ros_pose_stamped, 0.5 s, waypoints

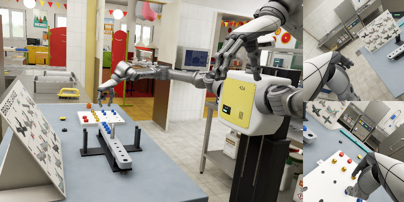R 675 -420 87, -1 0 -100, 100 9 -1, 16, tips 15 28 134, 16 74 136, 7 47 79, -11 44 71. L 538 437 386, 0 0 -100, -100 0 0, 104, tips 9 10 133, 25 -112 135, 7 -113 135, -11 -113 131. Base. Camera 964 911 440, -39 -89 -23, -92 38 9
right_pose: {position: {x: 0.6751, y: -0.4204, z: 0.0870}, orientation: {x: -0.674, y: -0.738, z: 0.001, w: 0.003}}
right_gripper: {position: 0.0164}
right_thumb: {thumb_x: 0.0148, thumb_y: 0.0278, thumb_z: 0.1341}
right_index: {index_x: 0.0164, index_y: 0.0739, index_z: 0.1355}
right_middle: {middle_x: 0.0070, middle_y: 0.0468, middle_z: 0.0795}
right_ring: {ring_x: -0.0105, ring_y: 0.0435, ring_z: 0.0711}
left_pose: {position: {x: 0.5381, y: 0.4374, z: 0.3863}, orientation: {x: 0.707, y: -0.707, z: 0.000, w: 0.001}}
left_gripper: {position: 0.1037}
left_thumb: {thumb_x: 0.0088, thumb_y: 0.0099, thumb_z: 0.1331}
left_index: {index_x: 0.0249, index_y: -0.1125, index_z: 0.1348}
left_middle: {middle_x: 0.0065, middle_y: -0.1126, middle_z: 0.1353}
left_ring: {ring_x: -0.0113, ring_y: -0.1132, ring_z: 0.1313}
base: {forward: 0.0000, left: 0.0000, turn_left: 0.000}

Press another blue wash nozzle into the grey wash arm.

right_pose: {position: {x: 0.6719, y: -0.4428, z: 0.0377}, orientation: {x: -0.674, y: -0.739, z: 0.001, w: 0.000}}
right_gripper: {position: 0.0162}
right_thumb: {thumb_x: 0.0150, thumb_y: 0.0277, thumb_z: 0.1337}
right_index: {index_x: 0.0164, index_y: 0.0734, index_z: 0.1354}
right_middle: {middle_x: 0.0069, middle_y: 0.0473, middle_z: 0.0794}
right_ring: {ring_x: -0.0105, ring_y: 0.0435, ring_z: 0.0712}
left_pose: {position: {x: 0.5386, y: 0.4372, z: 0.3862}, orientation: {x: 0.707, y: -0.707, z: 0.000, w: 0.001}}
base: {forward: 0.0000, left: -0.0001, turn_left: 0.000}
